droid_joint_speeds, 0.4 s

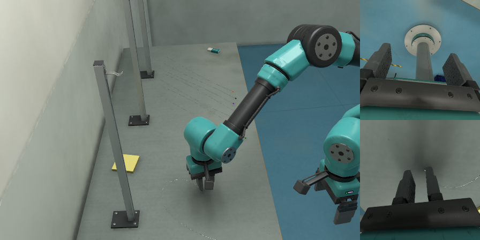R joints -11 65 68 -24 54 -70, 774 -112 49, -1 1 -100, 99 11 -1, 22. L joints -19 30 124 -32 37 47, 512 138 181, 0 0 -100, 0 -100 0, 94. Camera 930 704 942, -9 -78 -62, -98 16 -6

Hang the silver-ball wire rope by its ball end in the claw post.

[0.01, 0.10, -0.10, 0.00, 0.00, -0.28, 0.76, 0.00, 0.00, 0.00, 0.00, 0.00, 0.00, 0.00]
